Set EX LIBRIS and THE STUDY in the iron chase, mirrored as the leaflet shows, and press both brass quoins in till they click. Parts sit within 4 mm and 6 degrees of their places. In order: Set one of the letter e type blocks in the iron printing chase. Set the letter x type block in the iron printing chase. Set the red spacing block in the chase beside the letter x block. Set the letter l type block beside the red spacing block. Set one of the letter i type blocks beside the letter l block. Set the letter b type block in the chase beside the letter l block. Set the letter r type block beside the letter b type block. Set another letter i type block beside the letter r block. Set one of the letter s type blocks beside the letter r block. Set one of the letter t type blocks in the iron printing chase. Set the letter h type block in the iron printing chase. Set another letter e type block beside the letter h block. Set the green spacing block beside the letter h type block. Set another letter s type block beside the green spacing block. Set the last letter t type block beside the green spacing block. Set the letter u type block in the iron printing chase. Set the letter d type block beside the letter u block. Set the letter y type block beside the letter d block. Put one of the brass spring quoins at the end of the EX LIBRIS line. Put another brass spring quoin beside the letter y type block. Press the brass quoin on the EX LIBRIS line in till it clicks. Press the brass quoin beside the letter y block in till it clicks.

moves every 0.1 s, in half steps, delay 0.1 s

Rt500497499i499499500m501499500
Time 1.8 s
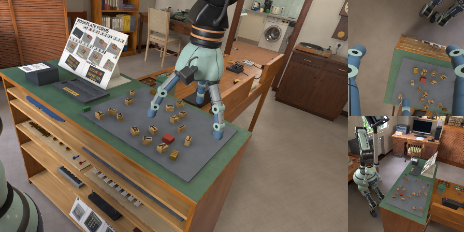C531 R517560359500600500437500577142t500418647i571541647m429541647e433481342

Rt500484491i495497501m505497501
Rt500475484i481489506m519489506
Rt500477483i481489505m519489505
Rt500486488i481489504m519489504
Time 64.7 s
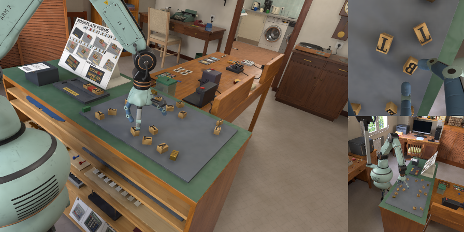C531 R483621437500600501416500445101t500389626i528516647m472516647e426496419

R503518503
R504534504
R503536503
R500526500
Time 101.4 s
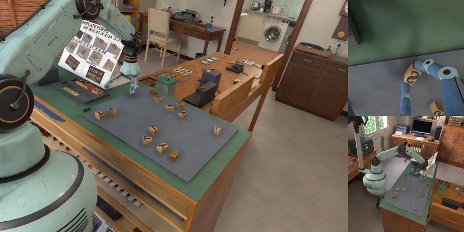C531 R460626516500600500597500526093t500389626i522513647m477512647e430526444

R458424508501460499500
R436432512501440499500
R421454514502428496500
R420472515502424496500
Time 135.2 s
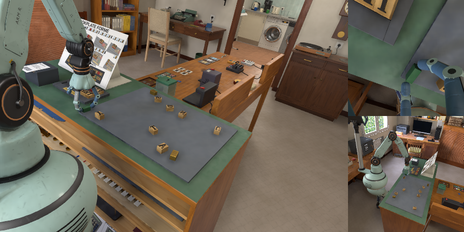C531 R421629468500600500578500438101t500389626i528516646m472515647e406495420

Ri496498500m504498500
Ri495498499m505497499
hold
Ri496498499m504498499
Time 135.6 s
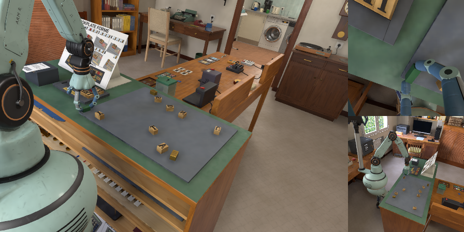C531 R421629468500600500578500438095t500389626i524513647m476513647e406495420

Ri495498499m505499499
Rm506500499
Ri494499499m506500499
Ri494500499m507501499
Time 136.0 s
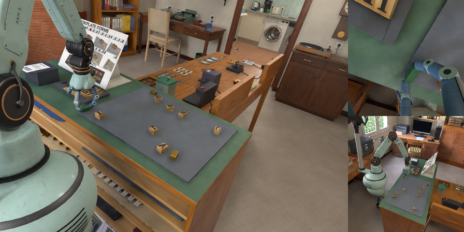C531 R421629468500600500578500438094t500389626i523512647m477513647e406495420

Ri493500499
hold
R500498500
R500484500
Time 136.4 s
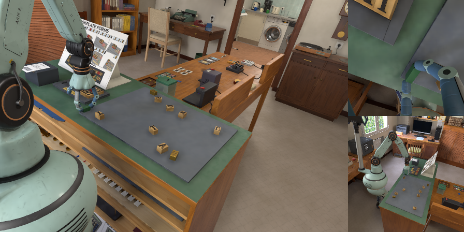C531 R421629468500600500578500438094t500389626i523513648m477514648e406495420

R498468504
R489452521501500499500
R479446543
R465460572504498496500
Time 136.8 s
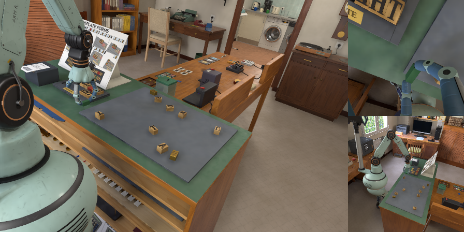C531 R419621471500600501579500438094t500389626i523513648m477514648e405493416

R455480594506498495500
R450494603507500493500
R449500602507500493500
R454508592506498495500
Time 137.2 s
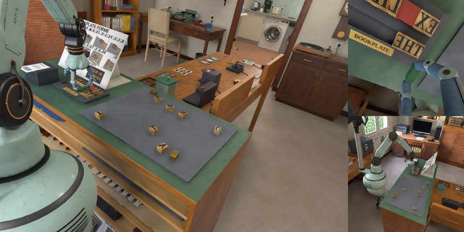C531 R411617489504600504579499439094t500389626i523513648m477514648e401497421

R460516578506498498500
R474524550504500499500
R489528521
R498518504
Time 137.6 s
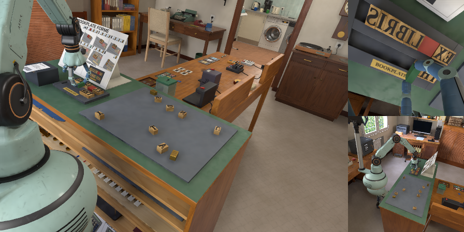C531 R402620506507599507579498439094t500389626i523513648m477514648e397506431

hold
hold
hold
R501512501501500501500
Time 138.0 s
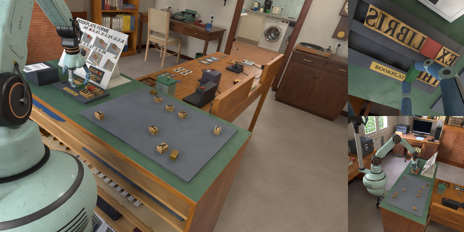C531 R402622506507599508579499439094t500389626i523513648m477514648e397507432

R503522503500502503500
R503524500
R500520500
R497514497
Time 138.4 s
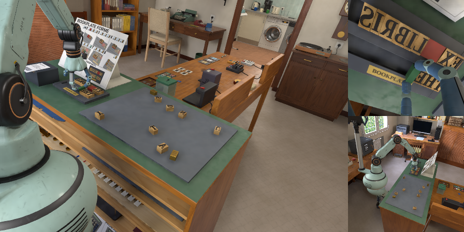C531 R402626506506600507579500438094t500389626i523513648m477514648e397509434

R497506497499500501500
R501504499493500507500
R505506503485500510500
R507506505485500510500
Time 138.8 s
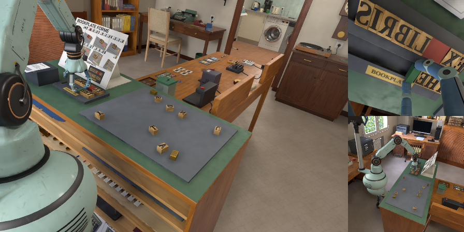C531 R402628506503600503579500438094t500389626i523513648m477514648e398510436

R505504503493500507500
R503500500497500503500
R501500499
hold
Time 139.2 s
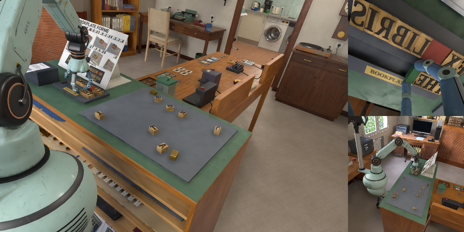C531 R403628506499600498579500438094t500389626i522513648m477514648e400513438

hold
Ri504502500m496502500
Ri503502499
hold
Ri503502500m498501500
Ri503502500m499500499
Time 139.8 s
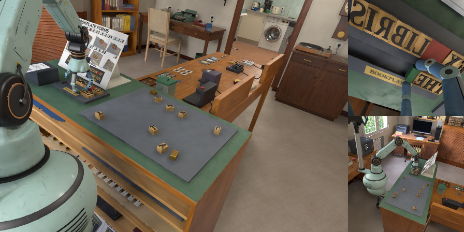C531 R403628506499600498579500438099t500389626i526514647m473516648e400513438

hold
Ri503502500
Ri504502500
Ri505502500
Ri505502501
hold
Ri503501501
R501498501i502500501
R501482501i502499501
R507462499i501498501
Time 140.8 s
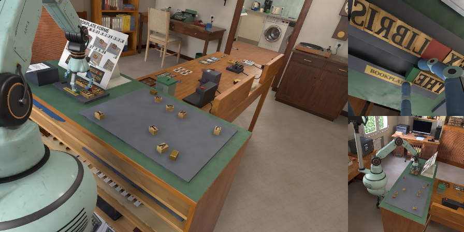C531 R403628506499600498579499438102t500389626i528516647m472516647e400513438

R536450492500504500500i499499500
R570448486500512500500
R600466480500520500500i499501499
R619486477499526499500
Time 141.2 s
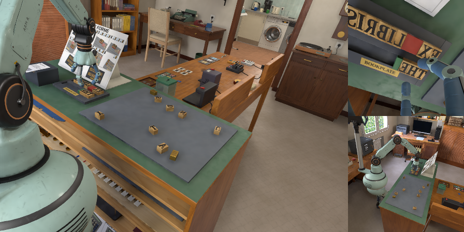C531 R414617504499600498575500434101t500389626i528515647m472516647e404507434

R625496477499530499500
R627500480500534497500
R630500489500536497500
R629500500500536497500
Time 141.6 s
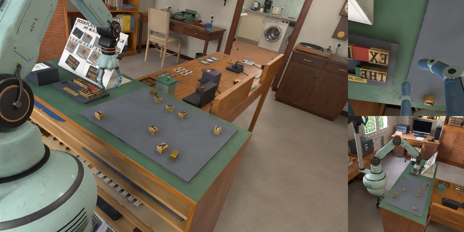C531 R442616499499600499557499418101t500389626i528516647m472516647e416506432

R627502513501538499500
R625502526501536499500
R624502534500534497500
R621502540500530497500
